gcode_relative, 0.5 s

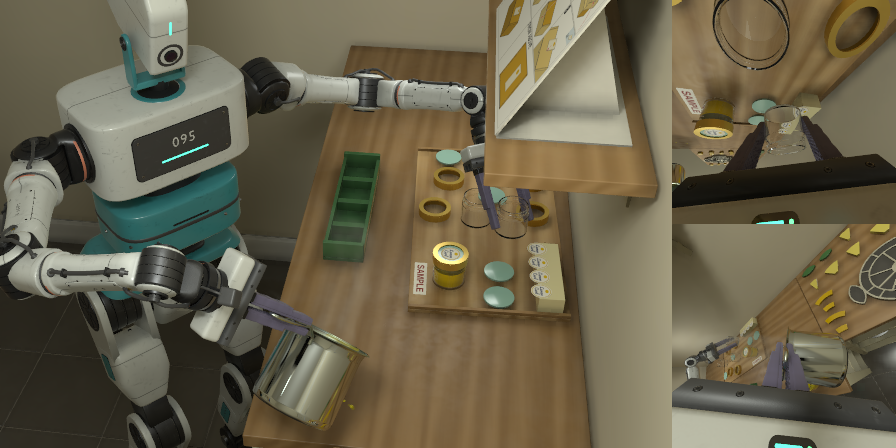R 634 -82 294, 20 73 -65, 17 -68 -71, 6. L 486 554 103, 67 -21 -71, 31 95 0, 66. Base. Camera 1497 -655 1290, -63 47 -61, 61 80 -1

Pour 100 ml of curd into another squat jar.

T1 G91 G1 X0.0 Y0.0 Z0.0 A0.0 B0.0 C0.0 S0.0
T2 G91 G1 X24.5 Y-113.8 Z20.5 A-0.3 B0.0 C-6.0 S56.0
